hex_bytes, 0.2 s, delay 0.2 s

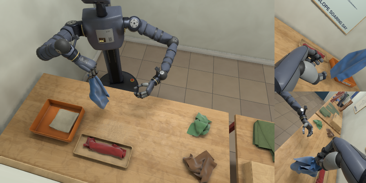R -263 780 620, 0 100 0, 97 0 -23, 0, tips 12 39 124, 21 44 124, 4 49 126, -12 47 122, -27 49 109. L -22 1002 638, -98 20 -6, -6 1 100, 29, tips 15 -25 124, 21 -68 125, 4 -68 125, -13 -69 122, -27 -70 109. Base. Camera 1219, -1 85 53, 100 1 0

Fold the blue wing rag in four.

7FC7FD7D1800800800FF080080080080080080080080080080080080080080080080880280E8128277F4B2B800800800800800800800800800800800800800800800800800800
